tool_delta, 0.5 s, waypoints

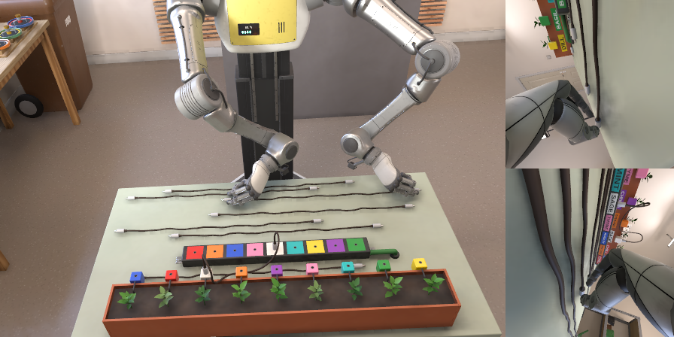R -127 975 1003, -89 46 1, -1 0 -100, 9, tips 16 33 134, 17 68 136, 7 47 80, -11 44 71. L 449 973 1010, 88 47 0, 0 0 100, 9, tips 16 -33 134, 16 -69 135, 7 -47 80, -11 -44 71. Base. Camera 995, -4 65 76, 100 6 0

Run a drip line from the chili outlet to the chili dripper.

R514499508500501500501t500499500i500500500m500500500r500500500 L513501507500500500501t500500500i500500500m500500499r500500500 B500500500
